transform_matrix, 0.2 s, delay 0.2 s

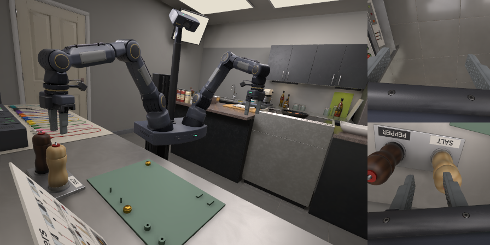R 253 -700 1070, -1 -1 -100, 91 42 -1, 40. L 483 166 1139, 0 0 -100, 0 100 0, 110. Base. Camera 968 -784 1291, -71 66 -25, 65 75 11
right matrix: -0.419 0.908 -0.005 0.253 0.908 0.419 -0.006 -0.700 -0.003 -0.007 -1.000 1.070; gripper: 0.040
left matrix: -1.000 0.000 -0.002 0.483 0.000 1.000 0.002 0.166 0.002 0.002 -1.000 1.139; gripper: 0.110
base: 0.000 0.000 0.000

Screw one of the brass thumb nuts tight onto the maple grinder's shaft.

right matrix: -0.630 0.776 -0.004 0.347 0.776 0.630 0.000 -0.654 0.002 -0.003 -1.000 1.055
left matrix: -1.000 0.000 -0.002 0.483 0.000 1.000 0.000 0.167 0.002 0.000 -1.000 1.139
